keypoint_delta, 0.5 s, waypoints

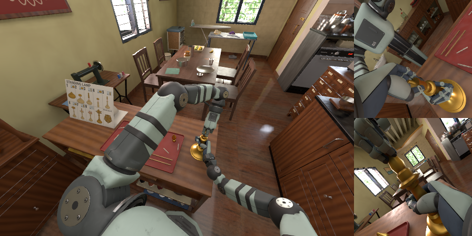R 116 593 399, -73 2 68, 68 -2 73, 0, tips 12 40 102, 17 43 106, 4 37 103, -10 38 102. L 148 490 369, 0 100 0, 39 0 92, 14, tips 19 -25 103, 20 -53 105, 4 -50 104, -9 -36 47. Base. Head 33 46. Camera 1548, 0 72 69, 100 0 0

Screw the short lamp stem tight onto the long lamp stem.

R501500500499500499499500499t502513493i499485493m500498499r500500500 L499497499501501506497501497t500502500i500499500m500499500r500500501 B500500500
